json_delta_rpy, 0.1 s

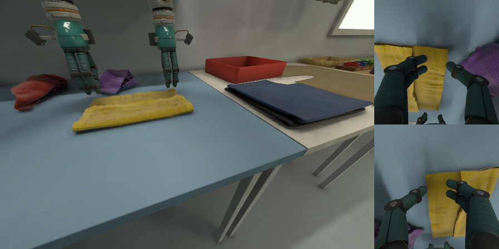R 612 -122 51, -5 0 -100, -100 0 5, 36, tips 0 -27 146, 12 26 146, -12 26 146. L 617 101 56, -5 -1 -100, 100 -1 -5, 36, tips 0 27 146, 12 -26 147, -12 -26 147. Base. Head -20 35. Camera 182 -30 175, 77 -28 -58, -34 -94 0

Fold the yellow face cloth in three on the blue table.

{"right": {"position": {"x": 1.0, "y": 0.1, "z": -4.7}}, "left": {"position": {"x": 0.8, "y": -0.3, "z": -5.9}}}
